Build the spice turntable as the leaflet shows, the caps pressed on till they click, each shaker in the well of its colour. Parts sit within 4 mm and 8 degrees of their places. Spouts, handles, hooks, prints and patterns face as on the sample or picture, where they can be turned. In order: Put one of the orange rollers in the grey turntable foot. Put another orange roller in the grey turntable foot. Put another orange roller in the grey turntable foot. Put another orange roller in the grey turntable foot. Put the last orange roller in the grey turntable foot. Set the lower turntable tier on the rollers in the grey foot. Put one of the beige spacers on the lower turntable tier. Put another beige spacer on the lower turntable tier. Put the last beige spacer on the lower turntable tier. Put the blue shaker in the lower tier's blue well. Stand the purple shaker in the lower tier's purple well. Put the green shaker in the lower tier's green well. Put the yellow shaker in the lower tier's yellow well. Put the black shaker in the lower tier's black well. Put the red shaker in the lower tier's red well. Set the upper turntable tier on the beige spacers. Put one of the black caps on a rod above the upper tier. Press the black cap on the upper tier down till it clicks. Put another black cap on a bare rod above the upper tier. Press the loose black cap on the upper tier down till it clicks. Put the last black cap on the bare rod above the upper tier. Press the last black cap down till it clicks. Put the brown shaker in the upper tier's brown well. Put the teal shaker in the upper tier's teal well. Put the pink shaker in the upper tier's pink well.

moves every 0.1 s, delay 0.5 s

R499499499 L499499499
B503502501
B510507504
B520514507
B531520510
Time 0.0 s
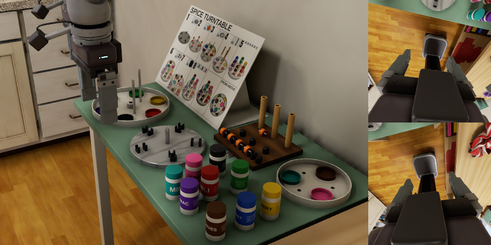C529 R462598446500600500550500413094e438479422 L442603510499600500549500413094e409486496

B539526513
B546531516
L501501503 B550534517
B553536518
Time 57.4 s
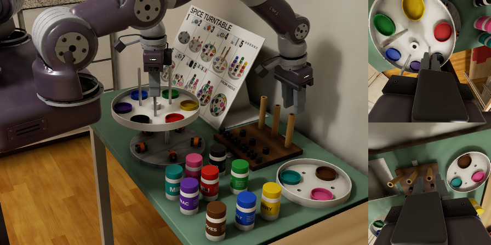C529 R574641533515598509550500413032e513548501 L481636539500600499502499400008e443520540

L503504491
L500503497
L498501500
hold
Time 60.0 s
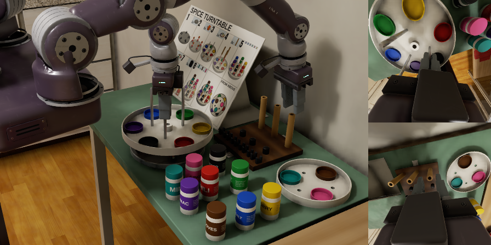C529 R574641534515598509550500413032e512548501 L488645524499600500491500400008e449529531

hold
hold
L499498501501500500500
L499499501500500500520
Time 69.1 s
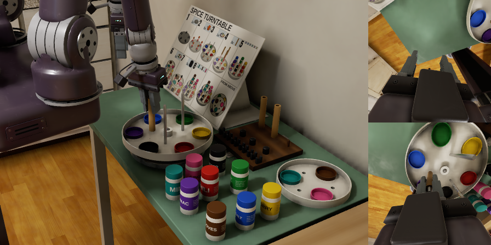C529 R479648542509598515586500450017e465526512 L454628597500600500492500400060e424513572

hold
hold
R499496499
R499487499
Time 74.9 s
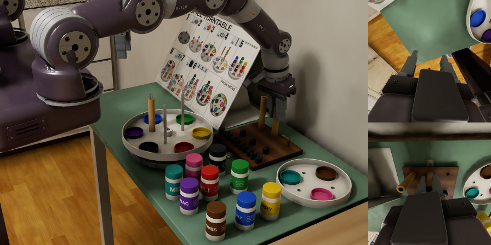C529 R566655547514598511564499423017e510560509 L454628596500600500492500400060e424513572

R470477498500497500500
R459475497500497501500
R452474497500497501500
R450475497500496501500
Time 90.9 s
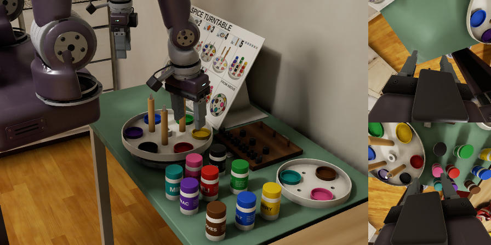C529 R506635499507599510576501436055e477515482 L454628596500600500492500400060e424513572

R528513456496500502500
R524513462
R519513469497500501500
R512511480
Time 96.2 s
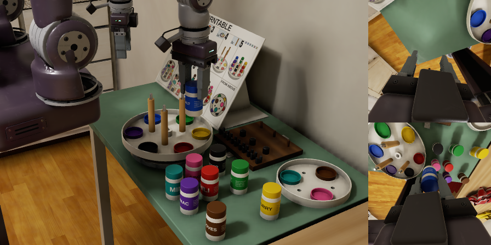C529 R505618508501600499577498436041e469507483 L454628596500600500492500400060e424513572

R473501546
R474504546
R476514542
R480526535
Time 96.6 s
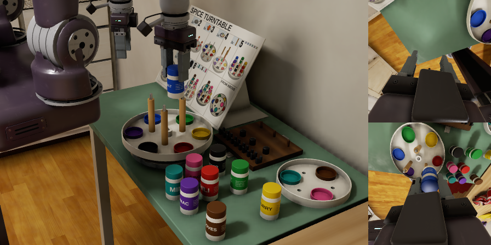C529 R494616528501600499577498436041e465507491 L454628596500600500492500400060e424513572

R487538523
R493545512
R497543505
R499535500
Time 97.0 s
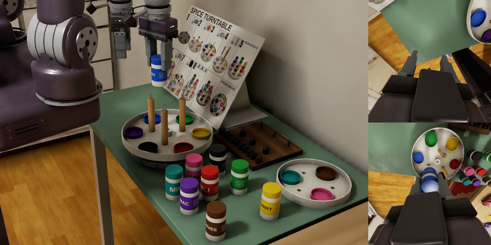C529 R483618548501600499577499436041e462511502 L454628596500600500492500400060e424513572

R499524499
R499514499
R499507499
R500503499
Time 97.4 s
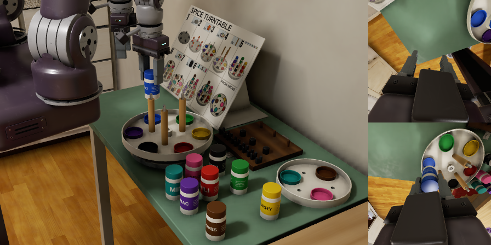C529 R478635557500600499577499436041e463522515 L454629597500600500492500400060e424513572

hold
hold
hold
hold
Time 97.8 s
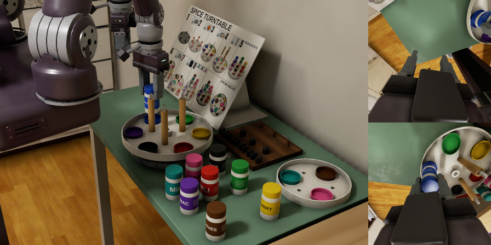C529 R478644557500600500577499436041e464529520 L454628597500600500492500400060e424513572

hold
R500499498
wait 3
R500504498
R500508497
R500509498
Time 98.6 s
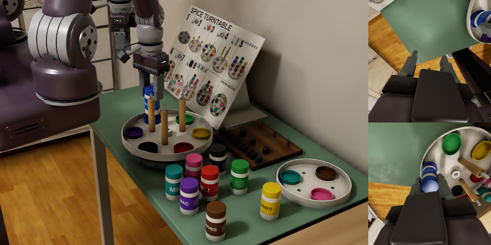C529 R478645557500600500577500436041e464530520 L454628597500600500492500400060e424513572

R500509499
R499508499
R499506498
R499503499
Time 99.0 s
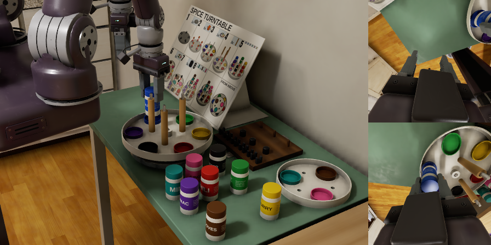C529 R478646556500600500577499436041e465530521 L454628597500600500492500400060e424513572

R500502499
hold
hold
hold
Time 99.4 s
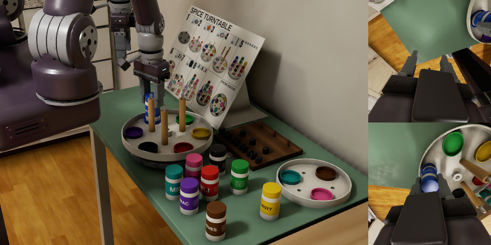C529 R478650556500600500577499436041e465533522 L454628597500600500492500400060e424513572

R499499499500500500514
hold
hold
hold
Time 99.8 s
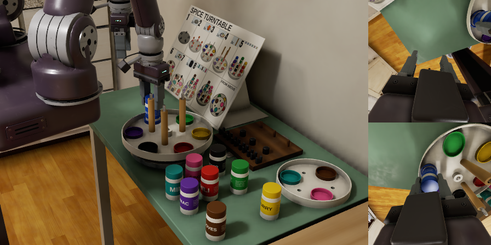C529 R478651556500600500577500436041e466534523 L454628597500600500492500400060e424513572

R500494499
R500485499
R500479499
R500480498
R501481494500499500500
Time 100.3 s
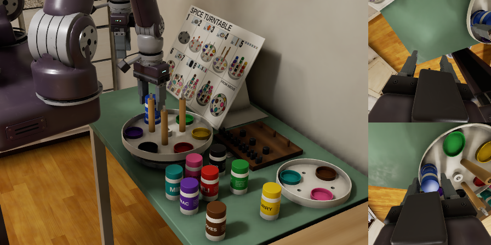C529 R478651556500600500577499436055e465534523 L454628597500600500492500400060e424513572

R503479488500497500500
R504479482500496500500
R505482479500496500500
R505486480500496500500
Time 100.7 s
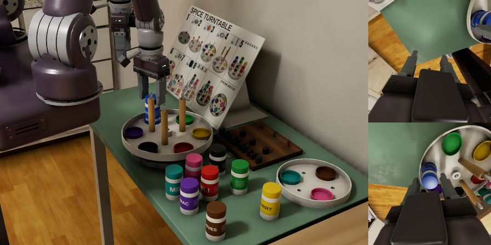C529 R478646556500600500577500436055e465530521 L454629597500600500492500400060e424513572

R505489482499497500500
R506490478499497500500
R508488468500495500500
R510489462500494500500
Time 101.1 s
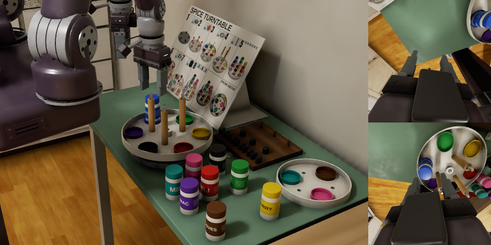C529 R479637552501600500579500439055e464523515 L454629597500600500492500400060e424513572

R510492461499494500500
R509496467499495500500
R506498476499496500500
R505500479499497499500
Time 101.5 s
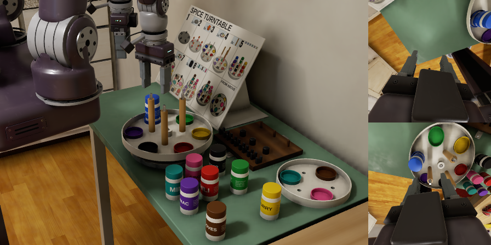C529 R482632543500600500582500443055e465518508 L454629597500600500492500400060e424513572

R507502475499496499500
R509504466500495500500
R512508457500493500500e509502481
R513511451499492500500e512505480
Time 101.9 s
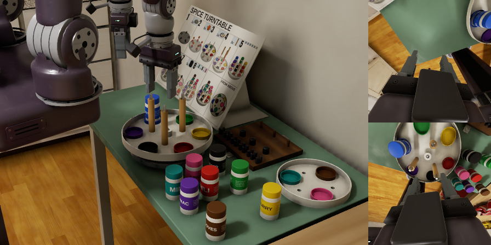C529 R486629528500600500587500450055e466513498 L454628596500600500492500400060e424513572

R514514450499492499500e515507480 Le500501499
R514516451499492499500
R513518451499492500500
R513519451499492499500
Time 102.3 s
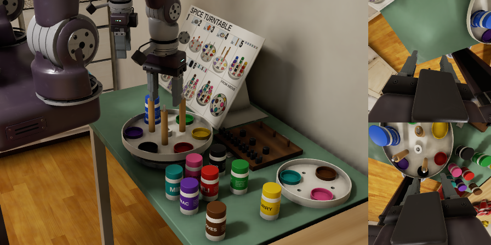C529 R490630517500600500590500456055e468511492 L454629597500600500492500400060e424513572

R514521451499492499500
R512520456499493499500
R510518463499494499500
R507515474499496499500
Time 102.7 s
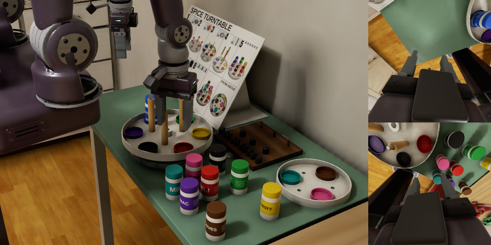C529 R496636496500600500594500467055e474514484 L454628596500600500492500400060e424513572

R503512486499497500500
R502508494
R500504497
R500501499
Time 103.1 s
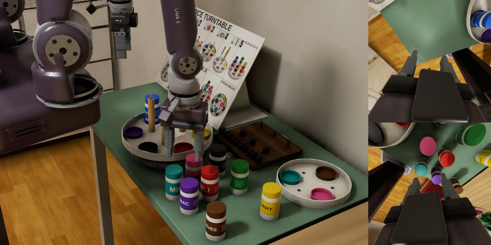C529 R502645476500600500597500478055e486520473 L454628596500600500492500400060e424513572

hold
hold
hold
hold
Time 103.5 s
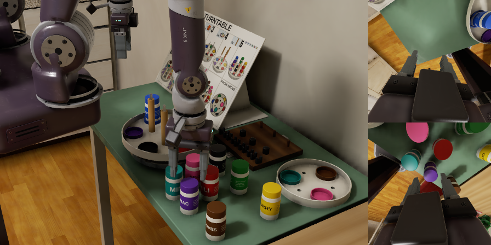C529 R504651469500600500598500483055e491525468 L455628596500600500492500400060e424513572

R499499500
hold
hold
R499507500
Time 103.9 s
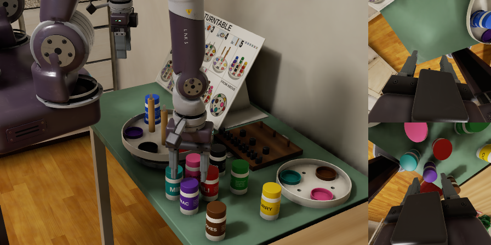C529 R504651469500600499598500482055e491526468 L454628596500600500492500400060e424513572

R499515500501500500500
R500518500
R500518500
R499515500
R498510499500500499500
R498505499
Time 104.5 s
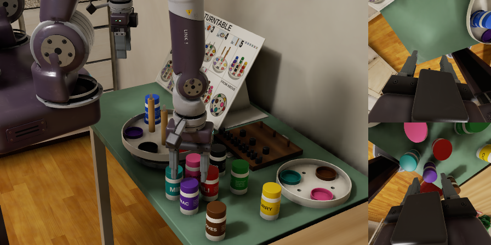C529 R504653469500600499598500482055e491527468 L454628596500600500492500400060e424513572

R498501500
hold
R500499500500500500480
Re485502500
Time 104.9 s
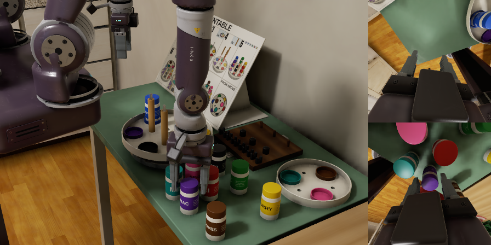C529 R505661469500600500598500483055e498534468 L455628596500600500492500400060e424513572

Re485502500
Re487502500
Re490501500
Re491501500
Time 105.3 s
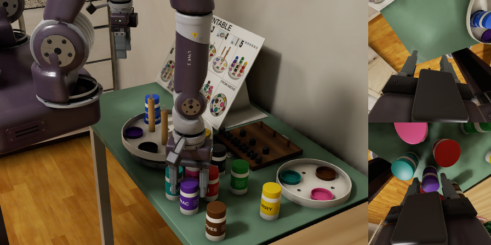C529 R504662469501600500598499482055e497536468 L454628596500600500492500400060e424513572

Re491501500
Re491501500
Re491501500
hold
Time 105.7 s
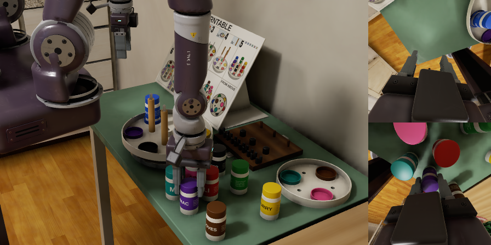C529 R505662469501600500598499482041e496536468 L454628596500600500492500400060e424513572

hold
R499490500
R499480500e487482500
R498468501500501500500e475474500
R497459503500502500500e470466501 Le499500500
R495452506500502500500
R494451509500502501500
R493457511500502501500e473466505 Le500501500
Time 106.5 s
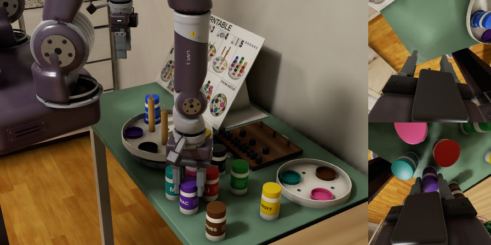C529 R505661469501600500598499482041e495534468 L455628596500600500492500400060e424513572

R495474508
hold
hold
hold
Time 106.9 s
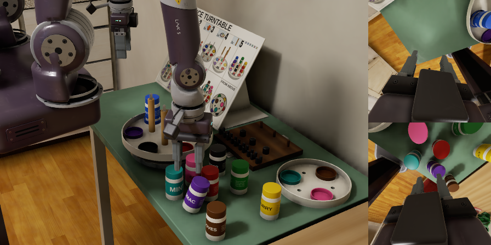C529 R504644470502600500598498480035e482520469 L454628596500600500492500400060e424513571

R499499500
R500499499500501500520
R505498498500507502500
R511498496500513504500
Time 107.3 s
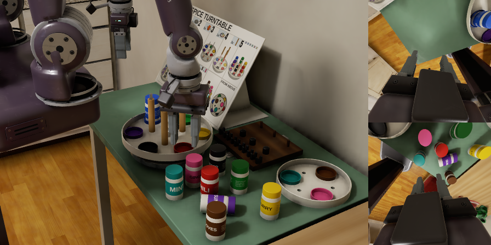C529 R502632474501600500598499478035e475511470 L454629596500600500492500400060e424513571

R514500495500516504500
R515502495500517505500
R515504495499517505500
R514506495499518505500
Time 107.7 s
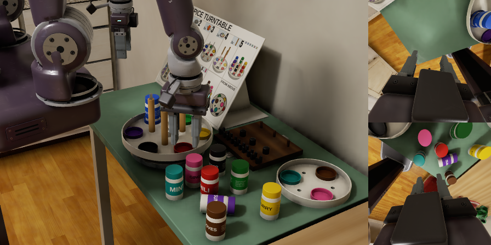C529 R502632473501600500598499478049e475511470 L454628596500600500492500400060e424513571

R513506495499517504500
R513507495499516504500
R512507496498516504500
R510508497498515504500
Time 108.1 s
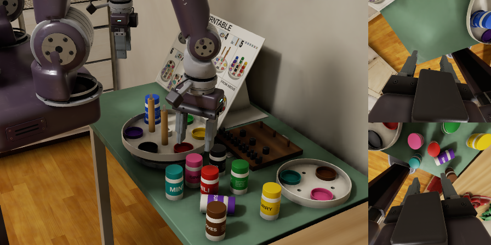C529 R508632472494600500590506457055e481513469 L454628596500600500492500400060e424513571

R509509497498515504500
R509511497497516505500
R509513497497517505500
R507514497497517504500
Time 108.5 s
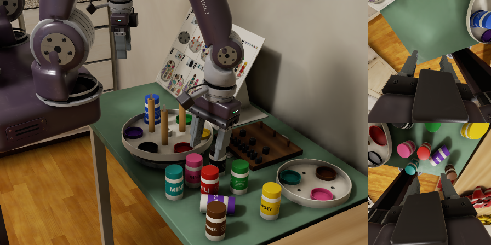C529 R514636470486599501575511435055e489518468 L454628596500600500492500400060e424513571

R505515497496516504500
R504515498496516505500
R503516499496517505500
R502517499495517505500
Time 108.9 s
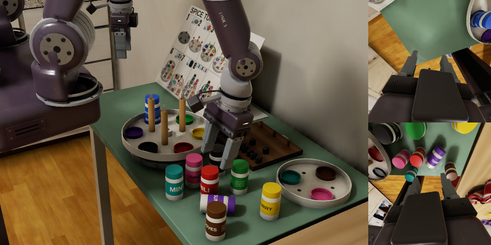C529 R519640469479598502557513419055e496524467 L454628596500600500492500400060e424513571

R501517499495516505500
R500516500495516505500
R499516500495516505500
R498516500495515505500
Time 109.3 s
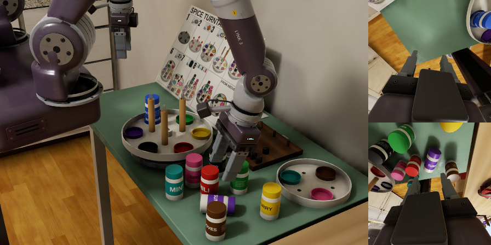C529 R522647467472596502534512407055e503532466 L454628596500600500492500400060e424513571

R498513500496512503500
R498509500497508502500
R498505500498504501500
R499502500
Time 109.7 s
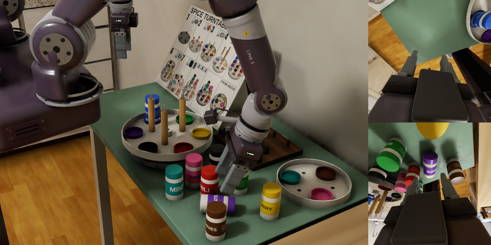C529 R523654467465594503508507401055e509541465 L455628596500600500492500400060e424513571

hold
hold
R499500500
R499507500
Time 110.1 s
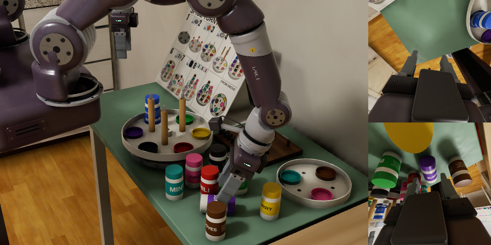C529 R523660467460592504490500401055e512547465 L455628596500600500492500400060e424513571

R499514500
R499518500501499500500
R499518500
R499515500
R498511500
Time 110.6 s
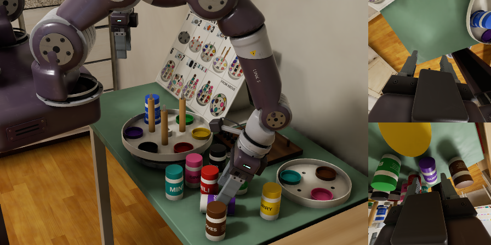C529 R523661467460592504489499401055e513548465 L455628596500600500492500400060e424513571

R499505500
R499501500
hold
R498499500500500500480
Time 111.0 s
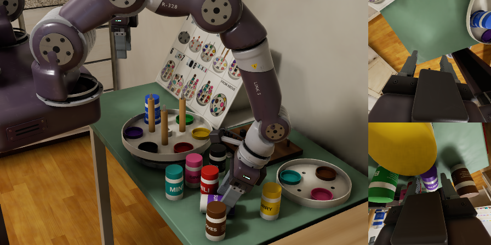C529 R523669467459591504490500401055e515555465 L455628596500600500492500400060e424513571

hold
hold
hold
hold
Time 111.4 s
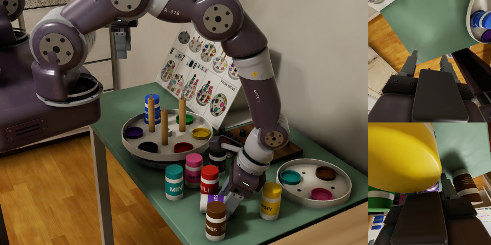C529 R523672467460591504490500401055e515558465 L455628596500600500492500400060e424513571

hold
R499490500
R500481500500500498500
R501474500499500493500
R501469499498500489500
R502465499498500485500
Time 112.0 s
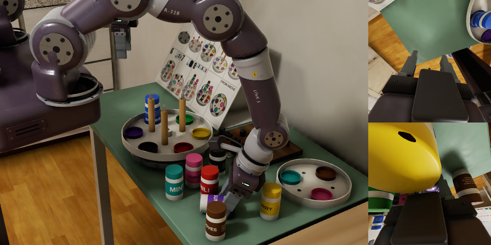C529 R523672467460591504490500401041e515558465 L455628596500600500492500400060e424513571

R504463500498500482500
R505463501498500482500
R506465504498499484500
R507473509499494489500
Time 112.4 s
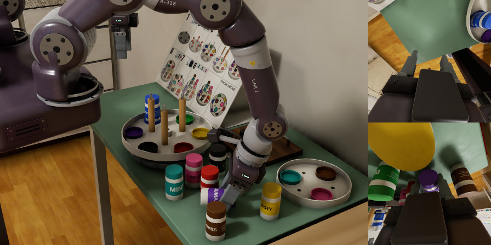C529 R523666467464593504490500401041e513550465 L455628596500600500492500400060e424513571

R508483514499489494500
R509492517500485498500
R509496518500482500500
R509498519500481500500
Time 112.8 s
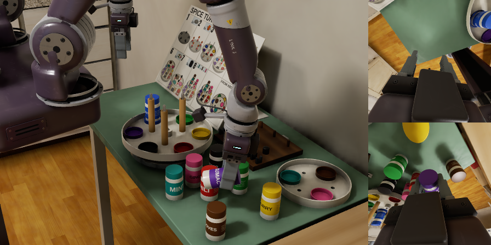C529 R525651467489599501490500401041e501531466 L454628596500600500492500400060e424513571

R508499520501481500500
R508499519501481500500
R509499519500481499500
R509499519500481499500
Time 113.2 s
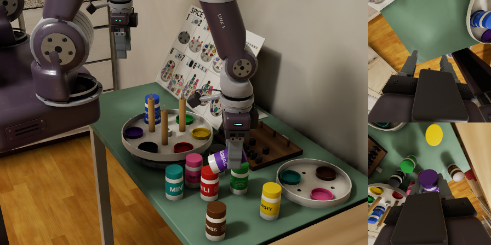C529 R529643473500600499505499400041e496524470 L454628596500600500492500400060e424513571

R509499520500481500500
R509498519500481500500
R509498519501481500500
R508499519501481500500
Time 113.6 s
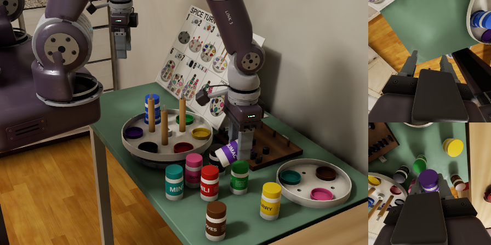C529 R533642481500600500533500406041e497526475 L454628596500600500492500400060e424513571

R509499519501482499500
R509499520503486497500
R509498520506490494500
R510498521511494491500
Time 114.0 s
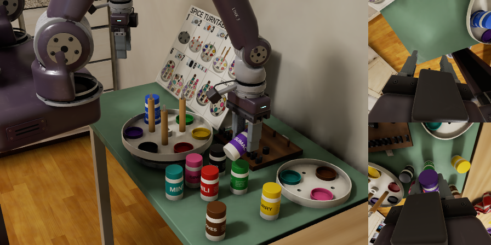C529 R537642490501600499559499419041e499528480 L455628596500600500492500400060e424513571

R510498521514498489500
R511497520516500489500
R511497520516500488500
R511497519515500488500
